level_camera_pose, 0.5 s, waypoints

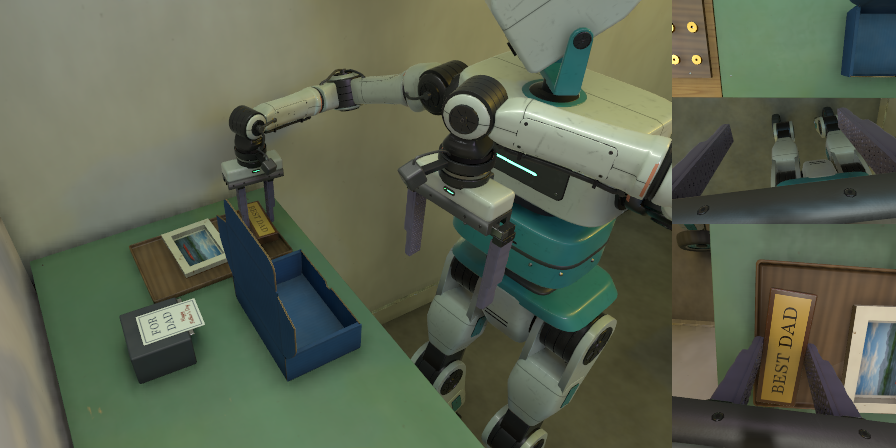R -185 842 1062, 0 100 0, -90 0 -43, 49. L 161 566 594, 0 100 0, -63 0 78, 128. Base. Camera 895, 0 63 78, 100 0 0
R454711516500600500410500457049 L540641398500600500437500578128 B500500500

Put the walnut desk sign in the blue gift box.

R452698496500600500411500454039
